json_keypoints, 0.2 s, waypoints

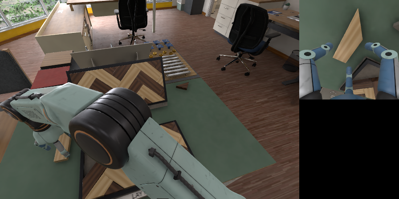R 411 468 46, 0 2 -100, -4 -100 -2, 89, tips 0 -53 146, 45 26 147, -45 26 147. Base. Camera 57 188 601, 66 -19 -72, -27 -96 0
{"arm": {"points": [411.2, 465.4, 166.4, 413.4, 522.5, 47.6, 409.2, 413.4, 45.3], "thumb": [0.0, -52.9, 146.4], "index": [45.5, 26.2, 146.6], "middle": [-45.4, 26.1, 146.8]}, "base": [0.0, 0.0, 0.000]}

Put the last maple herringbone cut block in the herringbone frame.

{"arm": {"points": [411.2, 465.4, 156.4, 413.2, 517.7, 37.5, 409.4, 418.1, 35.4], "thumb": [0.0, -47.9, 146.4], "index": [41.5, 23.2, 146.6], "middle": [-41.4, 24.1, 146.8]}, "base": [-0.1, 0.2, 0.000]}
